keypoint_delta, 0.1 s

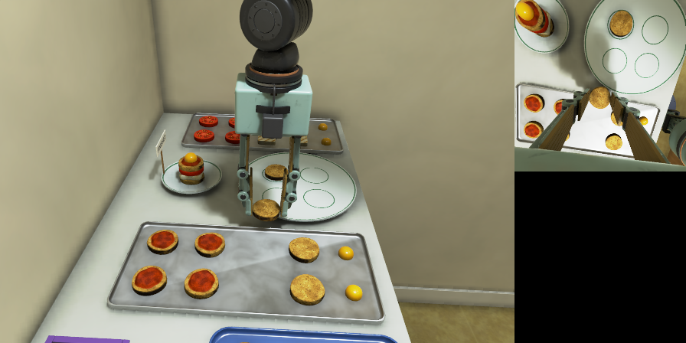R 32 453 582, 0 100 0, 100 0 -1, 54. Camera 521, 2 55 83, 100 -3 0

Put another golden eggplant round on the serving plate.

R516505555505499500496499500
